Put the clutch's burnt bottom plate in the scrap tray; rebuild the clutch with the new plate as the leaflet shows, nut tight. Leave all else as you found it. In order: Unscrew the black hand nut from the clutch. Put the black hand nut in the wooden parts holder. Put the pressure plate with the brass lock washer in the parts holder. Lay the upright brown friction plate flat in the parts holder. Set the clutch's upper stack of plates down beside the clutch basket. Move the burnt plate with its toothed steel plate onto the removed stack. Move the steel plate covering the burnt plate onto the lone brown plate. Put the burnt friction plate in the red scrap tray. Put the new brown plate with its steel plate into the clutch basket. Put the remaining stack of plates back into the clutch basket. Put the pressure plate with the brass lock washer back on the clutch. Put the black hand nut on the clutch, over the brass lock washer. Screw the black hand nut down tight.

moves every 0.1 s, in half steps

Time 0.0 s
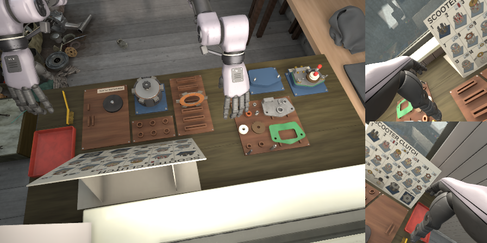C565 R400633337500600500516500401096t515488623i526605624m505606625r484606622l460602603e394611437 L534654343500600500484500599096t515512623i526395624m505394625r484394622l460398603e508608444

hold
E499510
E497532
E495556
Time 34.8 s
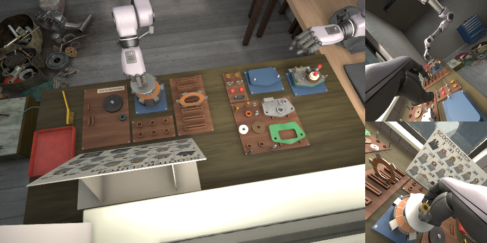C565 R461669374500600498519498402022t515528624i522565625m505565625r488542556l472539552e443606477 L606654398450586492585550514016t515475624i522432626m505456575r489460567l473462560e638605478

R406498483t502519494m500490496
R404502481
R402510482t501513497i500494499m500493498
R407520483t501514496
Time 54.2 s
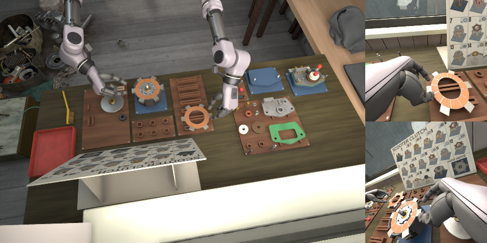C565 R440677371586551509502514401015t515526624i522568626m505544574r489540566l473538560e393617465 L529692351449585488467494594016t515475624i522432626m505457573r489460565l473462558e519617450

L477438515499500506500m500500501
L453456531498500514500
R500502500 L432474544497500518500
L421486550497500520500
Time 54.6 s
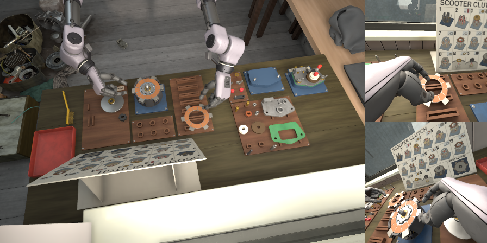C565 R440678371586551509502514401015t515526624i522568626m505544574r489540566l473538560e393617465 L518681359442580486467492594016t515475624i522432626m505457574r489460566l473463559e515619461

L419492550497500520500
L421492550497502520500
L421492550497502520500
L421492550497500520500
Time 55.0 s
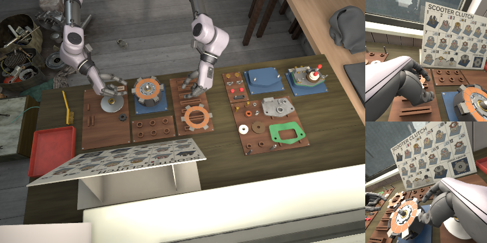C565 R440678371586551509502514401015t515526624i522568626m505544574r489540566l473538560e393617465 L500679370431571485469490594016t515475624i522432626m505457574r489460566l473463559e506619474

L426494547497500520500
L435494542498500516500
L453494531498500512500
L471498518499500508500
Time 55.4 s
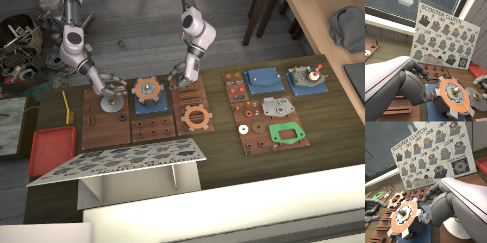C565 R440678371586551509502514401015t515526624i522568626m505544574r489540566l473538560e393617465 L487677378424563483469488594016t515475624i522432626m505457574r489460566l473463559e496617482

L487498508
L495498503500502502500
hold
hold
